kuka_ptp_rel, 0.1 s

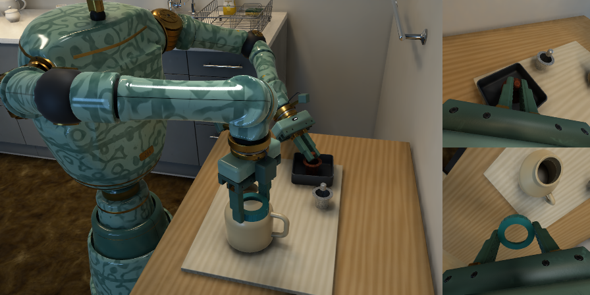R joints 118 23 -116 61 -96 101 -167, 613 -205 213, 0 1 -100, 22 98 1, 61. L joints 67 55 -81 111 36 -46 -112, 584 191 76, 75 -33 -57, -41 -91 0, 12. Torso joints 311. Base. Camera 889 -693 699, -47 70 -54, 85 53 -6

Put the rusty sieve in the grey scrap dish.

R: GRIP(47.7)
L: PTP_REL {A1 0.37, A2 -0.19, A3 -0.20, A4 -0.16, A5 0.67, A6 -0.31, A7 -0.28}
L: GRIP(40.4)
